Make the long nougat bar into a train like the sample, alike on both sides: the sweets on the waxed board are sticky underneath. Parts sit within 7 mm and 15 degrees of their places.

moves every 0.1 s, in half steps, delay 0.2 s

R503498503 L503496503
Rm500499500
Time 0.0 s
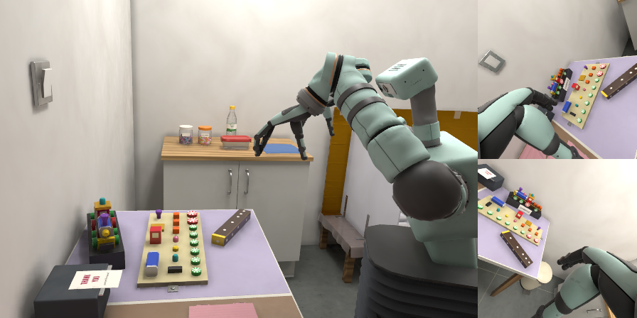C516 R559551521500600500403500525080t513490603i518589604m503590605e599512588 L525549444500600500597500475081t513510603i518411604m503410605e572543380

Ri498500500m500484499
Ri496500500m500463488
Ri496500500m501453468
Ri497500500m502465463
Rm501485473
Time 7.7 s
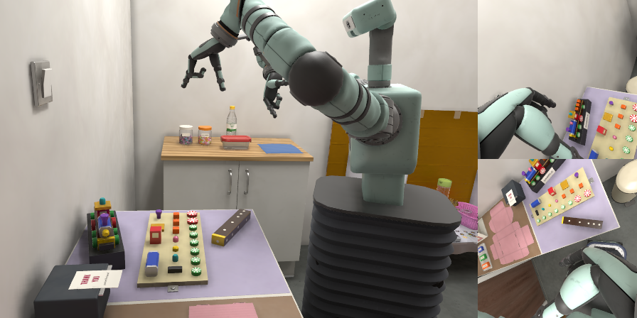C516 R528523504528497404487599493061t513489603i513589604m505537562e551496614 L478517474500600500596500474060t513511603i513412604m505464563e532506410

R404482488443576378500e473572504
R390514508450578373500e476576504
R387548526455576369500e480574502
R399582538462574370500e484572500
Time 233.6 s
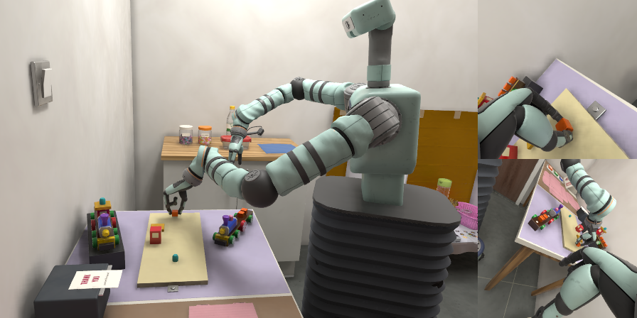C516 R500600584501600502463502407061t513489603i513589604m506536562e565528640 L456618517500600500599500513008t513476604i513449606m506463554e517574453

L604484518500526500500e516514472
L608488520498526499500e519518480
L610490521500526497500e519520487
L611490522500526497500e519520492
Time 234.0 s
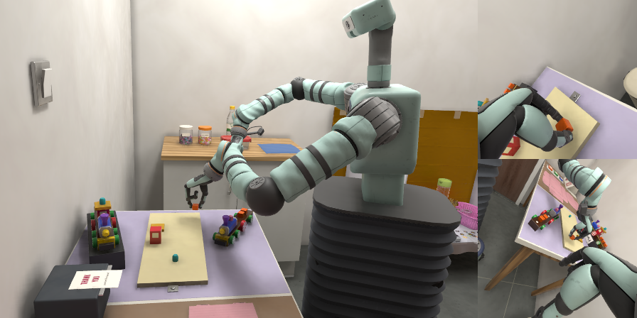C516 R501600584501600502463502407061t513489603i513589604m506536562e565528640 L476614521499600500600501495008t513476604i513449606m506463554e521578447

L610490521500526500500e518522500
L610492521500526500500e517522504
L603498520500526497500
L568508512500520497500
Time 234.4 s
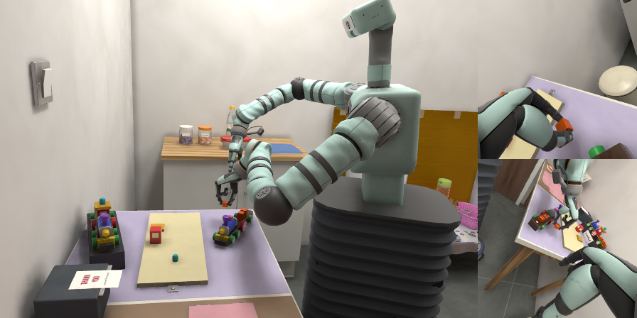C516 R501600584501600502463502407061t513489603i513589604m506536562e565528640 L499612526499600500597501476008t513476604i513449606m506463554e525582446

L530516504500512497500
L510512500500506500500
L503504500500502500500
hold
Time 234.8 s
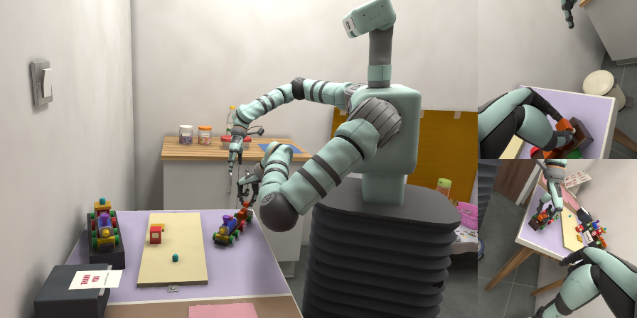C516 R501600584501600502463502407061t513489603i513589604m506536562e565528640 L511615528500600500593500464008t513476604i513449606m506463554e527585446

hold
L501500498
L500504500
L500508500
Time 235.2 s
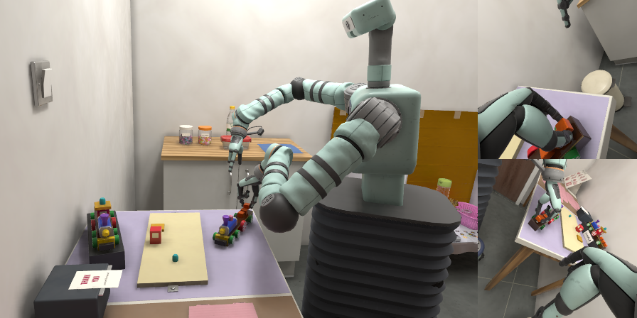C516 R501600584501600502463502407061t513489603i513589604m506536562e565528640 L511615528500600500593500463008t513476604i513449606m506463554e527585446

L501510498
L501508498
L501504498
hold
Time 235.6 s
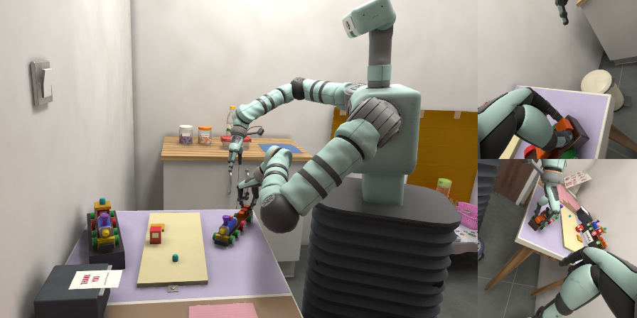C516 R500600584501600502463502407061t513489603i513589604m506536562e565528640 L511618528500600500593500463008t513476604i513449606m506463554e528585445

hold
Lt500497499i500503499
L501498498t500501500i500501500
L501496498i500499500
Lt500501500i500498500
L504496498t500502500i500498500
L504494498t500503500i500497500
L504484498t500508500i500490500m500500502
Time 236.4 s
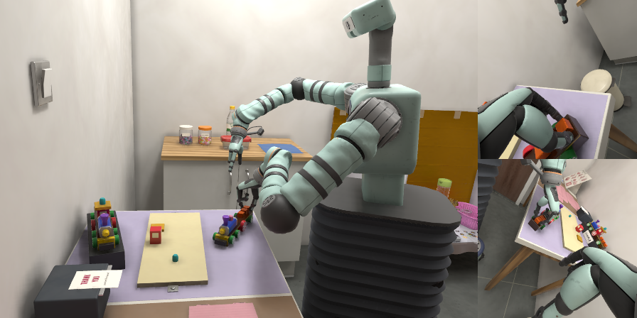C516 R501600584501600502463502407061t513489603i513589604m506536562e565528640 L511618528500600500593500463010t513478604i513447606m506463554e528585445

L500474497t500509500i500489499m500500504
L488460490500494500500t500506500m500501506
L475452477500488500500t500502500i500496500m499500505
L450466456500486500500m499500504e484472469
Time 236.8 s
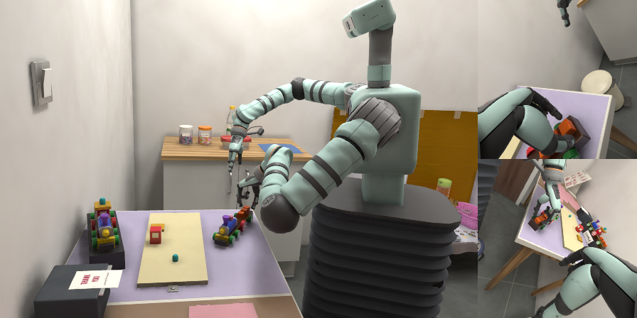C516 R501600584501600502463502407061t513489603i513589604m506536562e565528640 L511614528500600500593500464023t513486604i513437605m506463557e527584446

L429486439500482500500e488462449
L420494431500480500500
L418494430500480500500
L417494431499480502500
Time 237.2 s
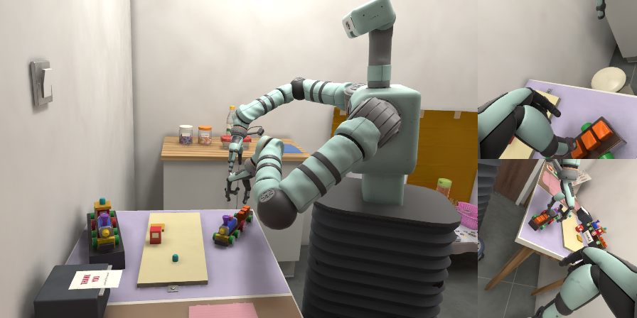C516 R500600584501600502463502407061t513489603i513589604m506536562e565528640 L498608517500600500597500475025t512487604i513435605m505464562e525578436

L417492431499480502500
L418492432500482500500
L420492431500482503500
L420492431500480503500
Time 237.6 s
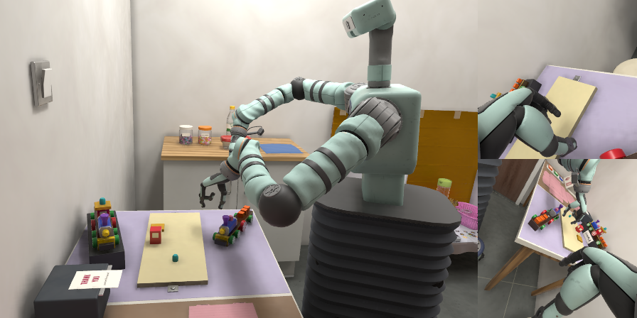C516 R501600584501600502463502407061t513489603i513589604m506536562e565528640 L480607502501600500599499490025t512487604i513435606m505464562e525571428

L418494432499480502500
L418494432499480502500
L423492433499482502500
L438492446500484500500
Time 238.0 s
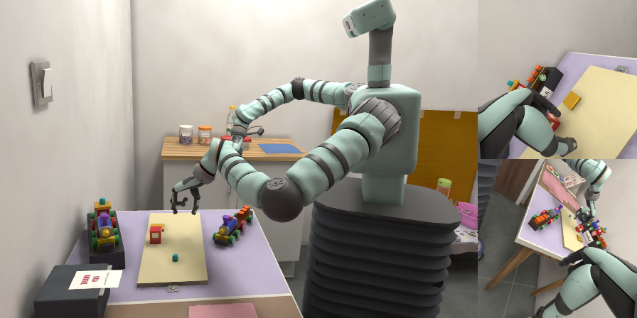C516 R501600584501600502463502407061t513489603i513589604m506536562e565528640 L461607487500600500600500505025t512487604i513435606m505464562e524566424

L455494463500488503500
L477496481500494503500
hold
hold
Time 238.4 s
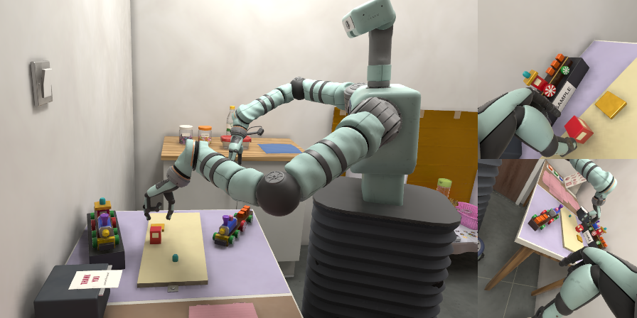C516 R500600584501600502463502407061t513489603i513589604m506536562e565528640 L448606477500600500599500515025t512487604i513435606m505464562e523564425

hold
hold
hold
hold
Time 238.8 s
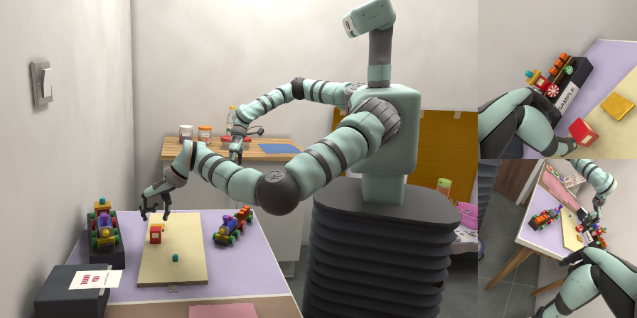C516 R500600584501600502463502407061t513489603i513589604m506536562e565528640 L448606476500600500599500515025t512487604i513435606m505464562e523564425

L504498501
hold
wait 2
L500510503
L501522506
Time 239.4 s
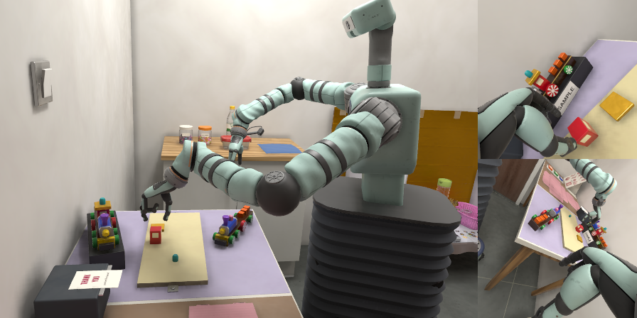C516 R500600584501600502463502407061t513489603i513589604m506536562e565528640 L448606477500600500599500515025t512487604i513435606m505464562e523565425

L502528504e497508510
L502532504
L503528503
L503522500
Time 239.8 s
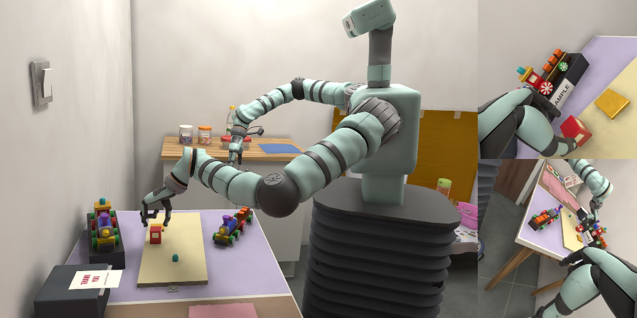C516 R500600584501600502463502407061t513489603i513589604m506536562e565528640 L448613478500600500599500515025t512487604i513435606m505464562e523567426

L503514500
L502510501
hold
hold
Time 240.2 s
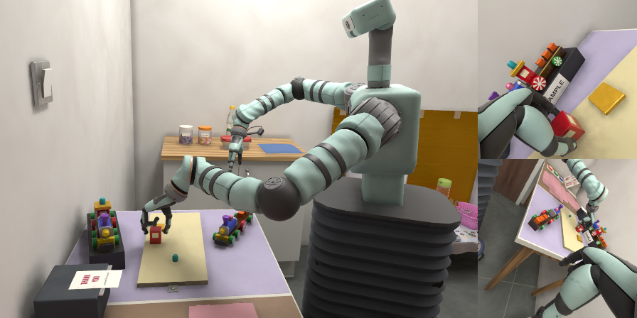C516 R500600584501600502463502407061t513489603i513589604m506536562e565528640 L448617478500600500599500515025t512487604i513435606m505464562e524569427

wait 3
L501496498
hold
hold
L503496500t500497500i500503500
Lt500495500i500505500
Lt500495500i500505500
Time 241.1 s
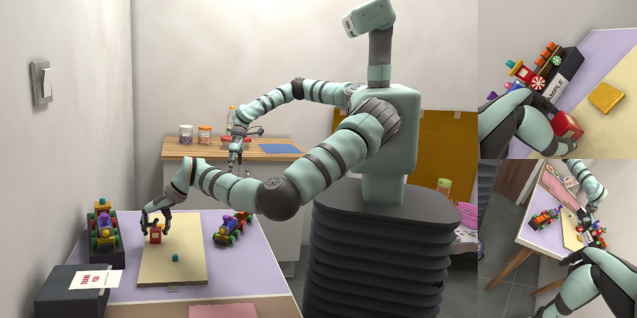C516 R500600584501600502463502407061t513489603i513589604m506536562e565528640 L448617478500600500599500515024t512486604i513435606m505464562e524569427

Lt500496500i500506500
L503498500t500496500i500506500
Lt500496500i500506500
Lt500498500i500503499
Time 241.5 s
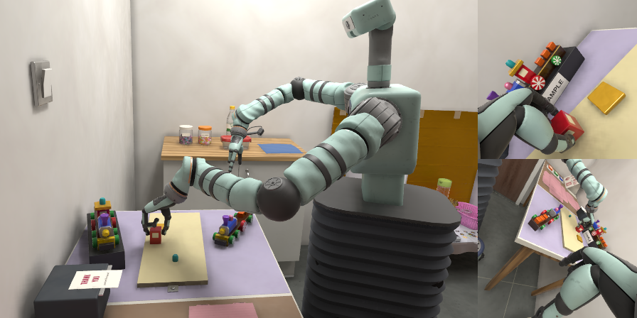C516 R500600584501600502463502407061t513489603i513589604m506536562e565528640 L448617478500600500599500515016t513481604i513441606m505464562e524569427

Lt501494499i501507498m500500498
Lm501500497
Lt501493498i501509498
Lm500500497
hold
Lt500493499m500500497
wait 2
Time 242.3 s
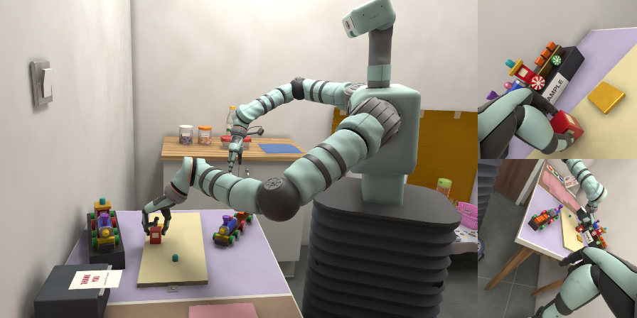C516 R500600584501600502463502407061t513489603i513589604m506536562e565528640 L448617478500600500599500515015t513480604i513442605m505464557e524569427

Lm500499498
L503496500
L500494500
L498494499
L496494499
L494490498
L497484500
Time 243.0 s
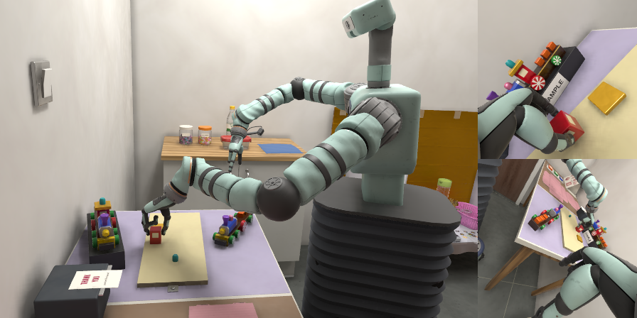C516 R501600584501600502463502407061t513489603i513589604m506536562e565528640 L447617477500600500599500515016t513481605i513443605m505463554e524568427

L506476502500504500500
L532470518500514500500
L559468536500522500500
L577468548500526500500
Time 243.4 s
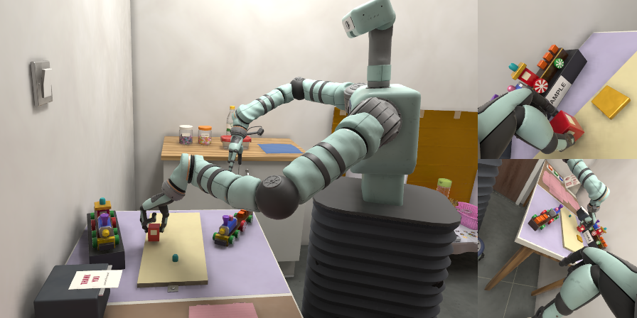C516 R500600584501600502463502407061t513489603i513589604m506536562e565528640 L448614478500600500599500512016t513481605i513443605m505463554e524567426

L588470554500528500500
L586464556498526499500
L582456558500524497500
L584456559501524498500
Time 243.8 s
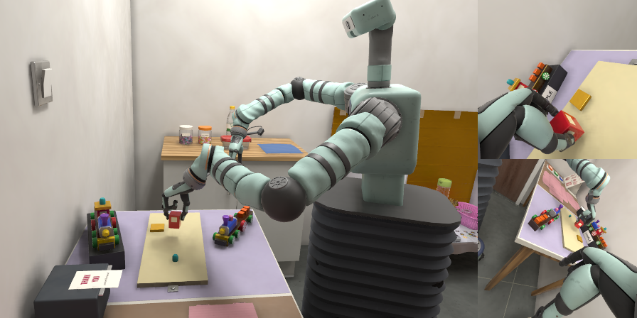C516 R501600584501600502463502407061t513489603i513589604m506536562e565528640 L464607489499600500600501493016t513481605i513443605m505463554e526567422

L588462554501524498500
L594484544500522500500
L597510533500520500500e509516502
L595534524500516497500
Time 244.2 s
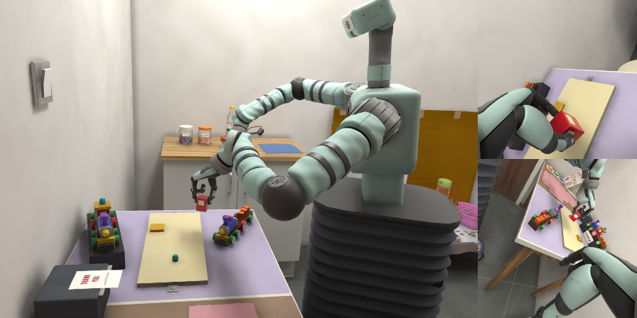C516 R500600584501600502463502407061t513489603i513589604m506536562e565528640 L482600501499600500597501475016t513481605i513443605m505463554e526567423

L587546514500514497500
L555540509501510498500
L523530503
L507514501
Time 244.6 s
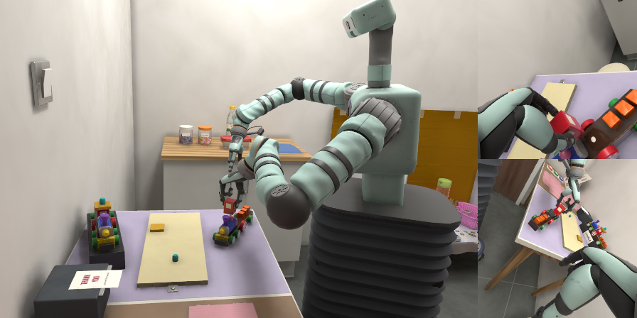C516 R501600584501600502463502407061t513489603i513589604m506536562e565528640 L501608505500600500593500464016t513481605i513443605m505463554e531574423

L503502500
L501498498500502500500
hold
hold
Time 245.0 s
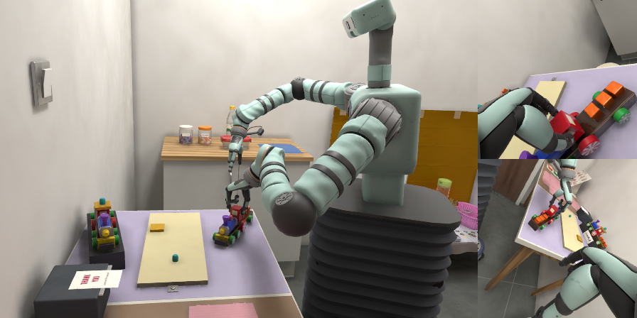C516 R500600584501600502463502407061t513489603i513589604m506536562e565528640 L503611506500600500593500463016t513481605i513443605m505463554e532574422

L502500501
L500504503
L499508502
L499510502
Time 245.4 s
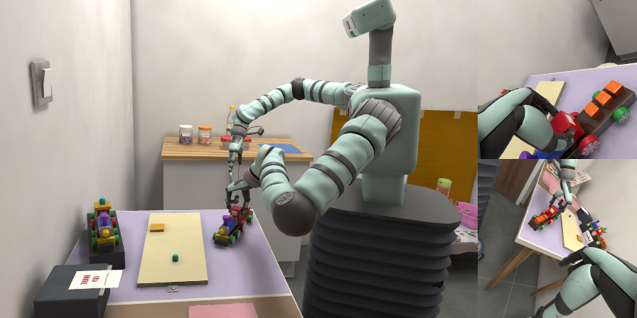C516 R501600584501600502463502407061t513489603i513589604m506536562e565528640 L502611506500600500593500463016t513481605i513443605m505463554e532575423

L502508501
L503504500
L501502498
hold
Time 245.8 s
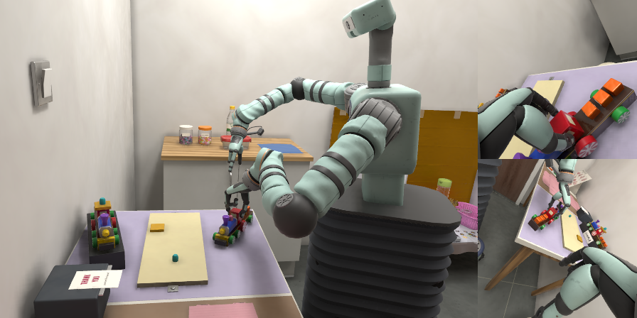C516 R500600584501600502463502407061t513489603i513589604m506536562e565528640 L502614506500600500593500463016t512481604i513443605m505463554e532576423

hold
Lt501494499i501505499
L501498498t500498500i500502500
L504496498t500501500i500499500
Lt500501500i500499500
Lt500502500i500498500
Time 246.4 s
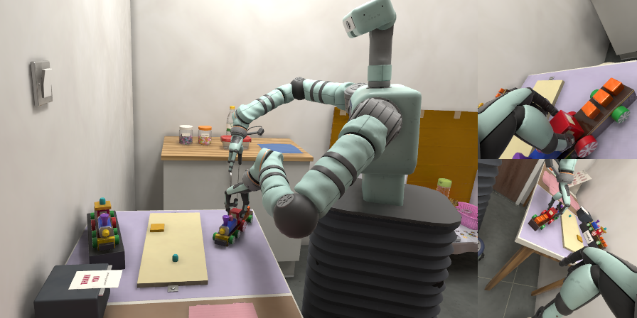C516 R501600584501600502463502407061t513489603i513589604m506536562e565528640 L502613506500600500593500463017t512482605i513442606m505463554e532576423

L504494498t500503500i500498500
L504486498t500506500i500494500m500500501
L503474500500498500500t500509500i500488500m500501504
L500460500i500490500m500500505
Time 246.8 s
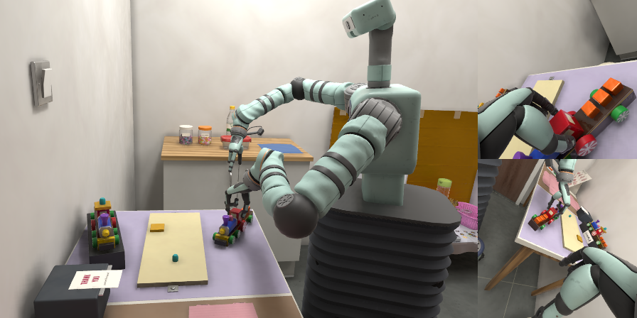C516 R501600584501600502463502407061t513489603i513589604m506536562e565528640 L503613506500600500593500463022t512485605i513438606m505463555e532575423

L496452499500496500500i500495500m500500505
L467464493500486500500m500500504
L432484488500478500500
L413500483500476500500m500500502
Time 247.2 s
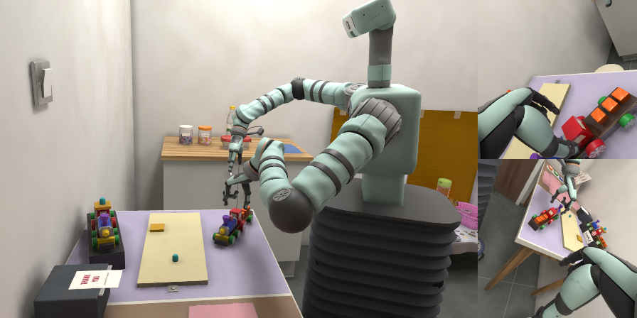C516 R501600584501600502463502407061t513489603i513589604m506536562e565528640 L499605505500600500595500468033t512492605i513429606m505463561e529572424

L407508480499476502500
L404510481499476502500
L404510481499476502500
L406510482500476503500
